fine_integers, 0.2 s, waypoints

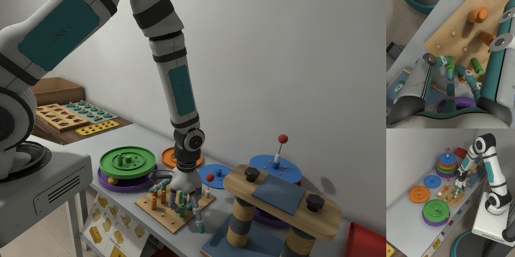R 373 -255 49, 0 0 -100, 93 -36 0, 22, tips 0 -19 147, 112 -37 130, 12 16 147, -11 15 147, -113 -37 129. Base. Camera -172 -459 583, 86 31 -40, 37 -92 9
37275,-25526,4922,25896,17735,-66,2163,0,-1865,14728,11248,-3670,12950,1153,1604,14722,-1059,1461,14708,-11281,-3662,12901,0,0,0

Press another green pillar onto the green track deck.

37273,-25527,4791,25889,17727,-60,104,0,-1320,14568,11186,-3685,12935,801,1150,14561,-814,1120,14554,-11242,-3703,12924,-2,-1,0
